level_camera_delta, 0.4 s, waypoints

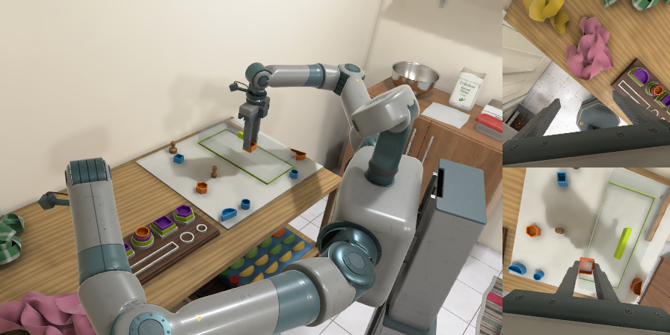R 93 882 1399, 0 100 1, 53 -1 85, 35. L -239 797 680, 1 100 0, -13 0 99, 128. Base. Camera 1023, 6 58 81, 99 -11 0

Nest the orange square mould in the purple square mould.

R404505365499507501465 L500500499500500500500 B500500500
